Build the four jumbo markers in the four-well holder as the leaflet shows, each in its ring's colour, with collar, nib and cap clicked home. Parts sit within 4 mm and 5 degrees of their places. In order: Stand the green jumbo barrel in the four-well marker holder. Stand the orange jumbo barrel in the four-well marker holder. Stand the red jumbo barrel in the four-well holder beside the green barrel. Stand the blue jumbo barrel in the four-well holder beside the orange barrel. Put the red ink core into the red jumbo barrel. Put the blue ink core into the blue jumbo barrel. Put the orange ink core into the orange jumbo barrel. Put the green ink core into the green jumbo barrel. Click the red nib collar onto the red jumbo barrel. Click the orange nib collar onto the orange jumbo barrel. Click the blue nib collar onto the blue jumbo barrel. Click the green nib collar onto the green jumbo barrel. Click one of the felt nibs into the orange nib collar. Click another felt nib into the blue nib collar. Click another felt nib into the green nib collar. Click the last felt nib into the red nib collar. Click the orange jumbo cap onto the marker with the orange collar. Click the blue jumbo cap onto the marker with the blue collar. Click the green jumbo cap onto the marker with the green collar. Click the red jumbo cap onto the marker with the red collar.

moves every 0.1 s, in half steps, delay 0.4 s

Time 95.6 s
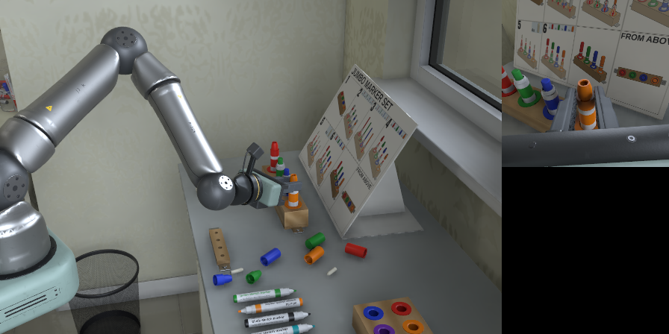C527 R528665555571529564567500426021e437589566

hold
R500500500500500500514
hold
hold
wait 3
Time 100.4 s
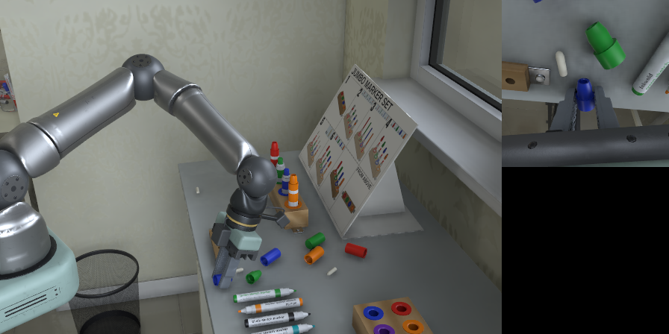C527 R487689496466593482546500411021e445604566

R529452557525500453500e438420507
R539450572531500443500e425416504
R547452589530500440500e419420502
R551452600529502441500e419434502
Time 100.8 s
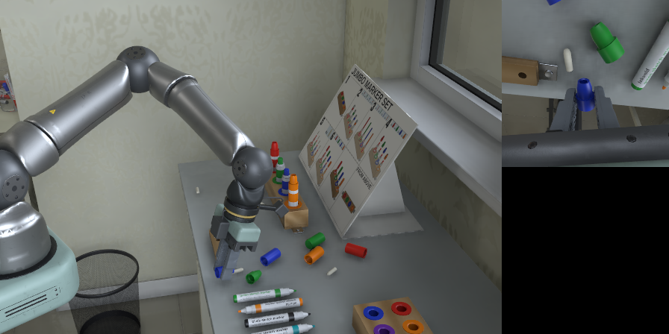C527 R488684499475596487546500411021e443600566

R554454605529500444500e427454505
R554458605528500446500e437472508
R554462605526500449500e446492516
R551464602524500450500e456516523
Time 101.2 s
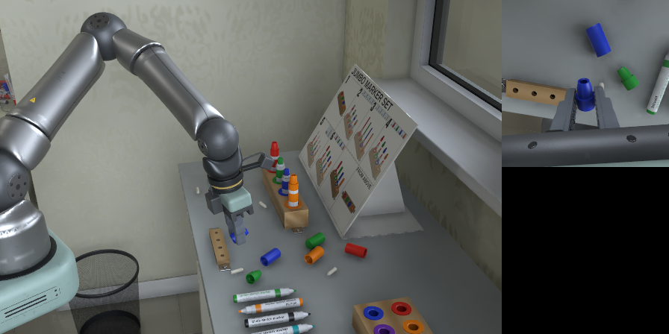C527 R497673516518598509546499411021e427582567

R549470596526500452500e462538534
R545474587525500453500e469556542
R540480578525500453500e477576548
R536484570525500453500e481592549
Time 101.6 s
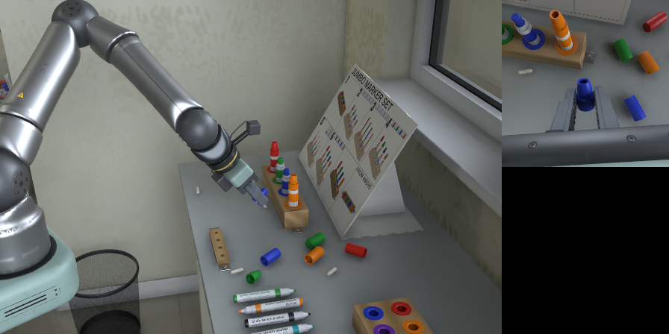C527 R509664540554580527545499411021e413575569

R531490563523498455500
R527494555522498456500
R520502542516500467500
R513510526511500480500
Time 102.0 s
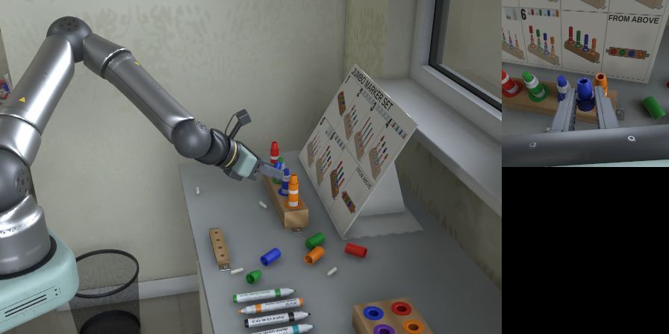C527 R518658556576554537544500410021e406586578

R507510513505498491500
R503508505
R502504501500500500500
hold
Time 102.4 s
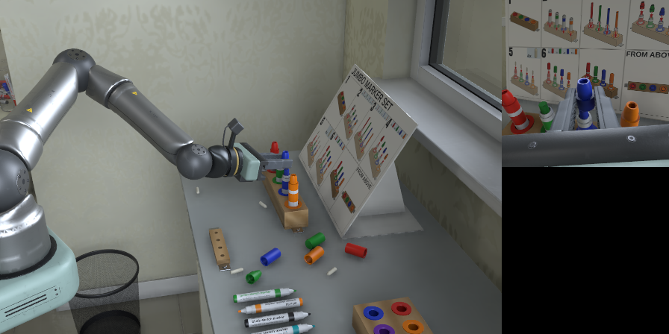C527 R524657568588520544545500410021e403606585

hold
hold
R500502500501500498500
R499504502500500497500
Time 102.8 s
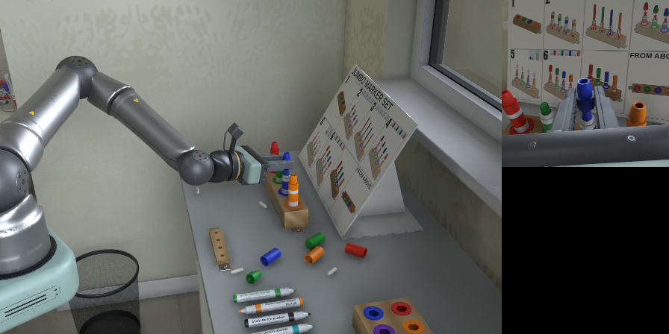C527 R525658570588518544545500411021e403610586

R499508502500500497500
R500510500
R500510500
R500510500
R500510500
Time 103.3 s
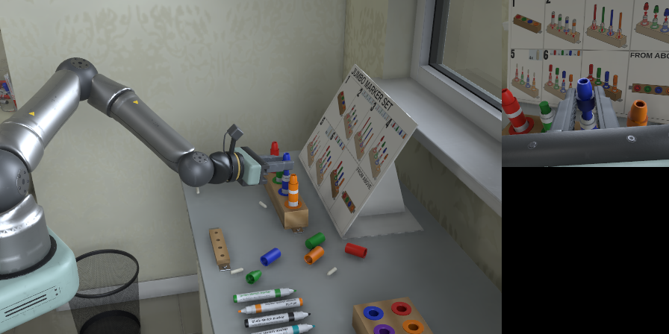C527 R525659570588516544545500411021e403611586

R500510500
R500510500
R500510500
R500510500
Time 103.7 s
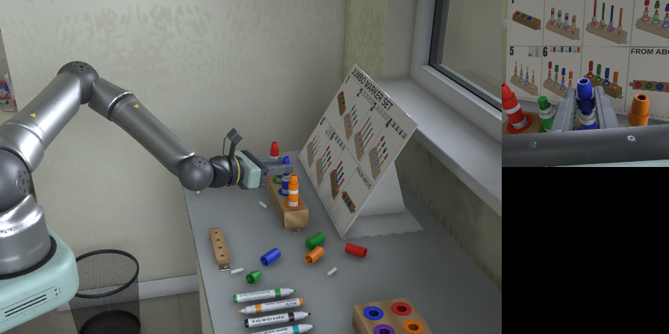C527 R525661570588516544545500411021e403614587

R500510500
R500510500
R500510500
R498512499
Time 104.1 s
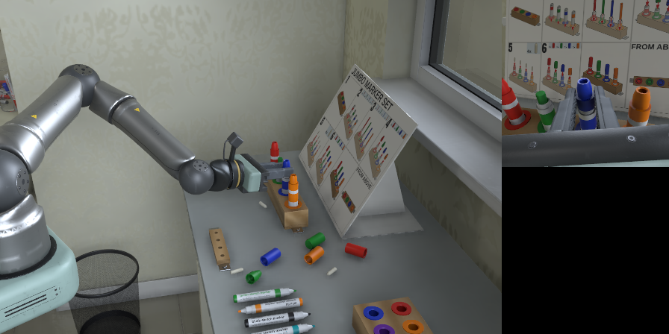C527 R525663570588516545545500411021e403615587

R500514500
R500516500
hold
R500514500
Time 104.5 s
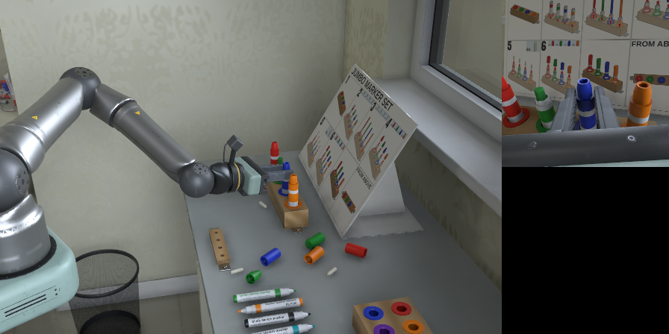C527 R525665570588515545545500411021e404617587

R500510500
R500508500
R500506500
R500504500
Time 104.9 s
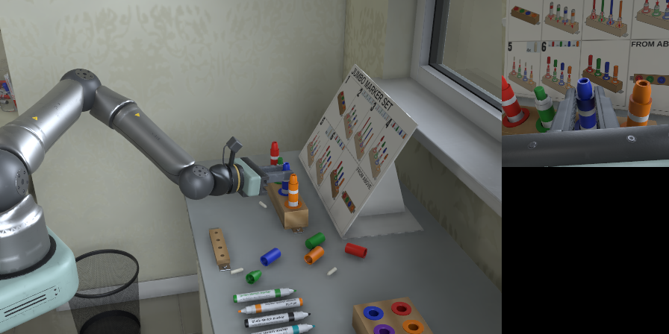C527 R525665570588514545545500411021e404618587

hold
hold
R500500500500500500500
hold
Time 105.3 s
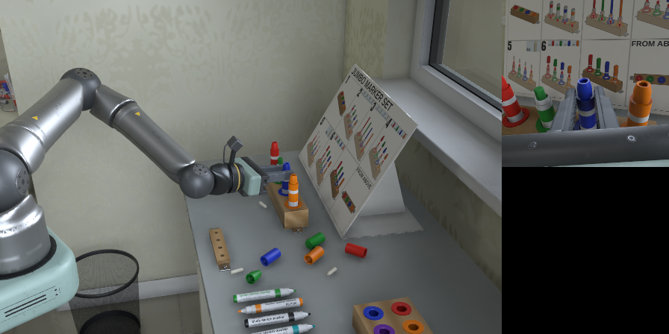C527 R525665570588515545545500411021e404618587

hold
hold
R500500500500500500514
hold
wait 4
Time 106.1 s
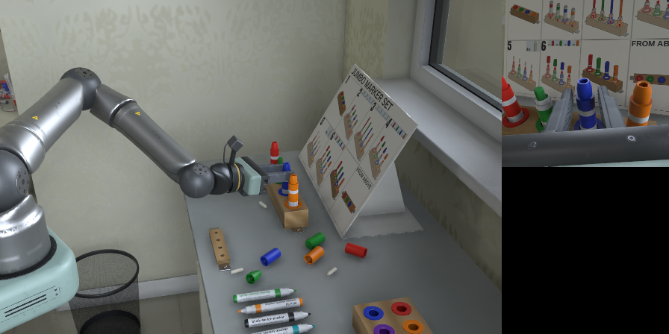C527 R525665570588515545545500411035e404617587

R495496496499500502500
R489490488493500505500
R483480476483500515500
R482472465473500524500
R481474454466500529500
R480480445461498533500
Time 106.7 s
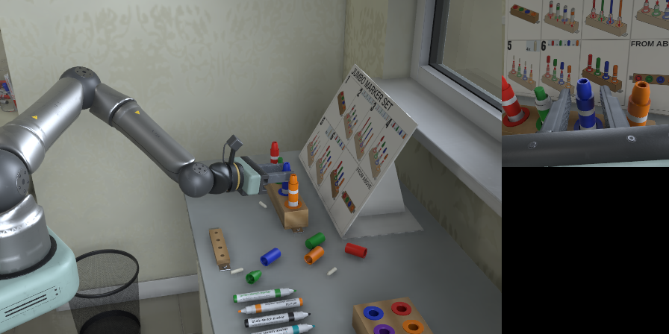C527 R524664569588517544545499411035e403617587

R479484437461496536500
R479488430462496534500
R480494423462494534500
R479500417463492537500
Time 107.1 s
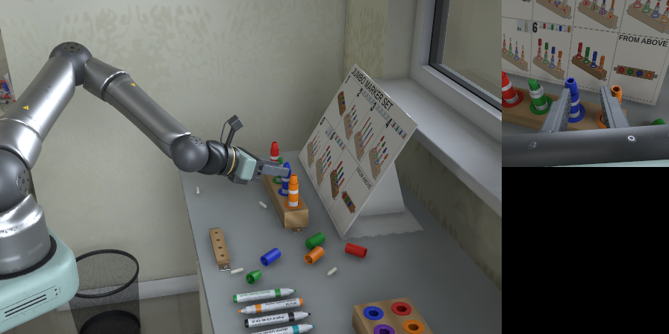C527 R520659562584538540546490412035e402602584

R477510407462490541500e543460465
R474518398461488546500e557488477
R472532388457486553500e575516483
R472546385457482557500e592542487
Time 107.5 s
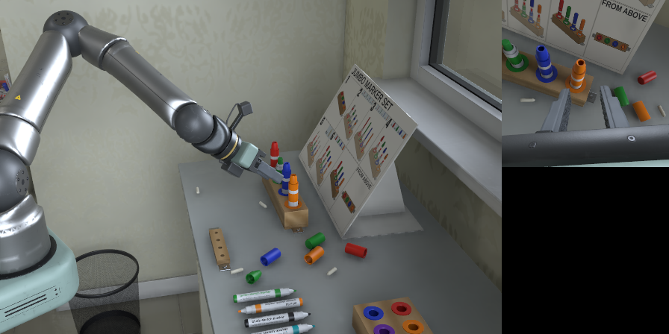C527 R515657544566571525555477419035e405582576

R474558395460480560500e601562489
R477566407464482561500e600576488
R482568427470484553500e585578486
R486566448480488541500e564568487
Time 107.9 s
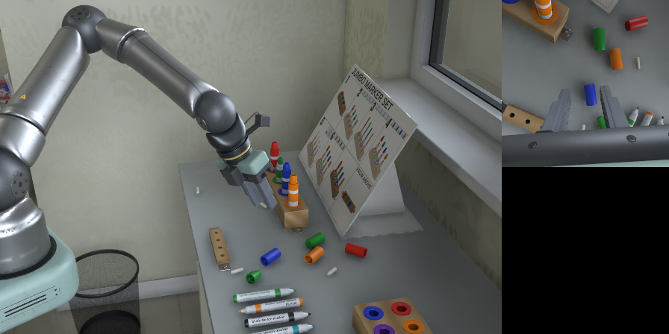C527 R510662521534594504571477433035e417578570

R490548471490494522500
R496528489497498507500
R498512496
hold
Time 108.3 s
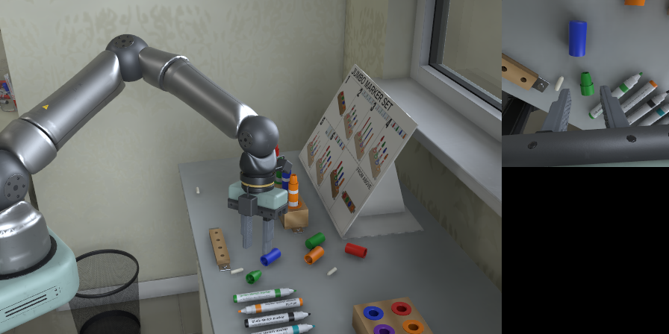C527 R505676502493598482585496447035e438593567

hold
hold
R500510500
R497520497
